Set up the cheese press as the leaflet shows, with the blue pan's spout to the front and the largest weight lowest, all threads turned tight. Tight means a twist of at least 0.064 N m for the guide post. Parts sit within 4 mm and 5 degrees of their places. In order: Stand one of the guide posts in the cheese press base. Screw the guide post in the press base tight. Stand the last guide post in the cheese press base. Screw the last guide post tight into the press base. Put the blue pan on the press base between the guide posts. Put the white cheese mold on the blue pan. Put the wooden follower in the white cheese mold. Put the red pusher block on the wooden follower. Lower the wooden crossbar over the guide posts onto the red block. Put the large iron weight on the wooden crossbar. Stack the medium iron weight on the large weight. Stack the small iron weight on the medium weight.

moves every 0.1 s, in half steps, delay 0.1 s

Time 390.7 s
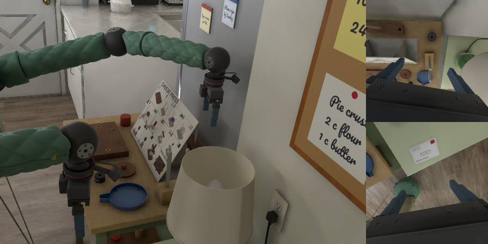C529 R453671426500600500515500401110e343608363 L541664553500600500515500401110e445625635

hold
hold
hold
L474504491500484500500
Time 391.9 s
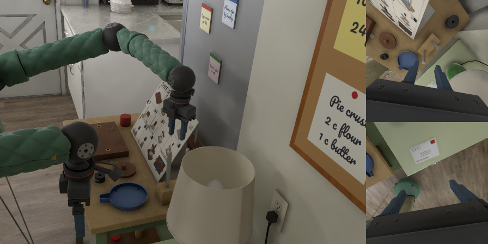C529 R453671427500600500515500401110e344608363 L510681537500600500580500440040e442624645

L484536494500488500500
L493518500
hold
hold
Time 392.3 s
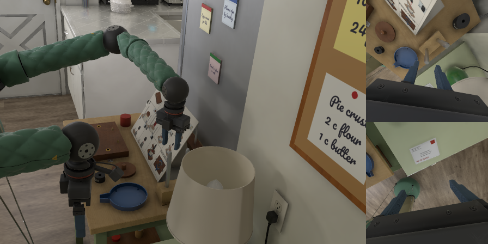C529 R454671427500600500515500401110e344608363 L508686536500600500583500445040e443626645

hold
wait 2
L497496502
L495494503
hold
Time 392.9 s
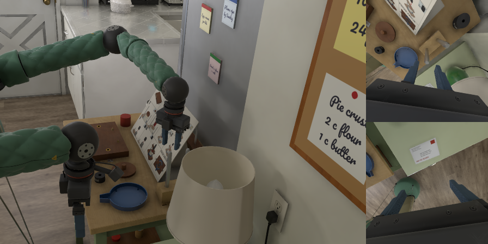C529 R454671427500600500515500401110e344608363 L508686536500600500583500445040e443626645

hold
hold
L498520501
L498546501
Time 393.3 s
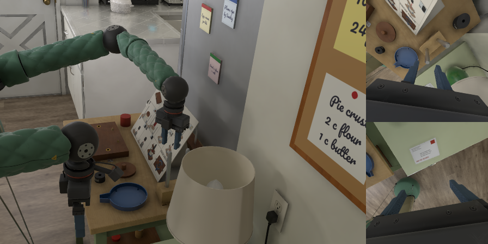C529 R453671427500600500515500401110e344608363 L507687536500600500583500445040e443627645

L498562501
L498560501
L497550499
L497538499499498498460
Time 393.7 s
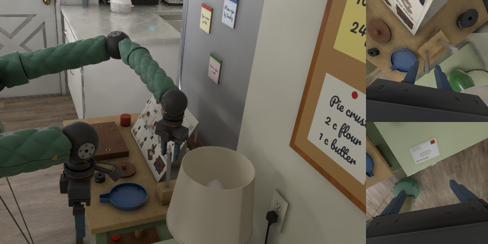C529 R454671427500600500515500401110e344608363 L508700535500600500583500445040e445634645

L498518501
hold
hold
hold
